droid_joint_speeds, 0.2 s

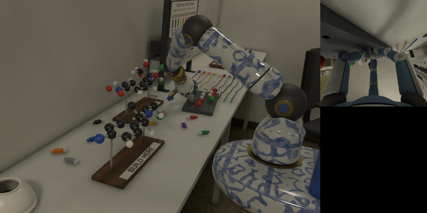R joints 3 56 -41 90 -25 32 55, 465 -440 822, -17 -72 -68, 56 -63 53, 24, tips 0 -20 146, 17 10 147, -17 10 147. Torso joints 452. Base. Camera 75 928 1306, 34 -87 -36, -92 -39 7

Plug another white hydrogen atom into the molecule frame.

[0.00, 0.00, 0.00, 0.00, 0.00, 0.00, 0.00, 0.90, 0.000, 0.013, 0.000, -0.013, -0.006, 0.000, 0.011, -0.007, 0.000, 0.000, 0.000, 0.000, 0.00]
